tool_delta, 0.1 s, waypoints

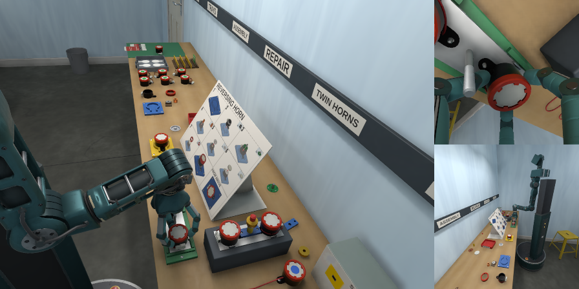R -56 640 432, 19 95 -25, 53 -31 -79, 48, tips 0 -32 152, 29 17 152, -28 16 152. Base. Camera 685, 5 60 79, 100 -8 0

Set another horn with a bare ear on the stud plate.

R500499503499499501491t500499500i500500501m500500501 B500500500
